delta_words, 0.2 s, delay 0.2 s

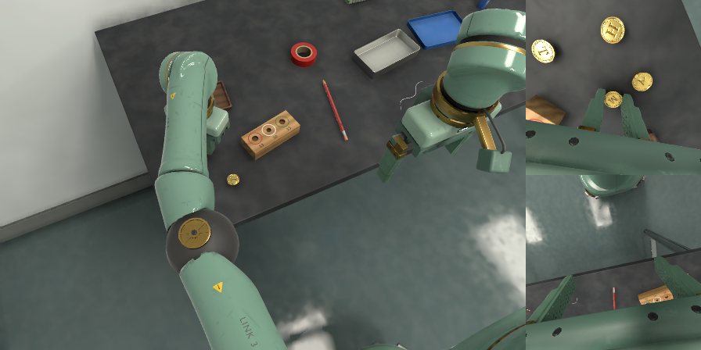R 241 503 300, 0 100 0, -91 0 -42, 110. L -105 717 452, 1 100 0, -91 1 42, 24. Camera 737, 2 88 47, 100 -3 0

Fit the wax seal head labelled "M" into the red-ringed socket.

R right 0 L right 19 up 37 away 2 close 8
